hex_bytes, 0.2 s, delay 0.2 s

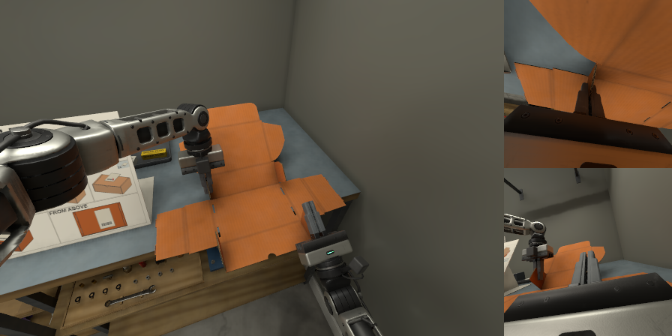R 138 412 302, -27 -48 84, 95 0 31, 2. L -126 447 393, 6 98 -21, 95 0 31, 2. Base. Head -9 43. Camera 1359, 0 68 73, 100 0 0

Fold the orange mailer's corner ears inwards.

7BC7FC8967FE63480DFFB800800800800800800FFF800800800800800
